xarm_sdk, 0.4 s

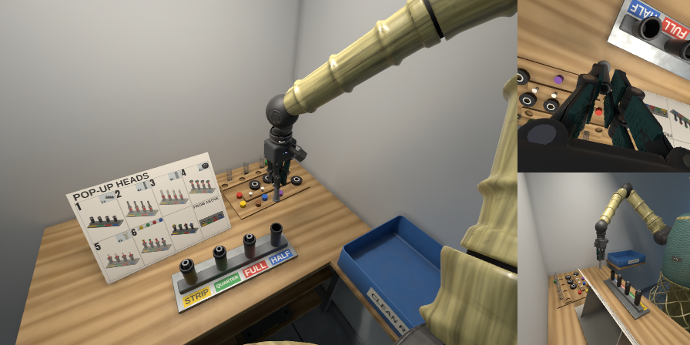R 623 -301 237, 1 0 -100, -19 98 0, 13. Base. Camera 130 -33 712, 72 -30 -63, -38 -93 0
arm.set_servo_cartesian([623.4, -301.0, 236.9, -179.9, 0.5, -169.1])
arm.set_gripper_position(98)
base.move(0.0, 0.0, 0.0)

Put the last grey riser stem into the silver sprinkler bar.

arm.set_servo_cartesian([538.2, -262.4, 247.2, -180.3, -0.2, -165.1])
arm.set_gripper_position(46)
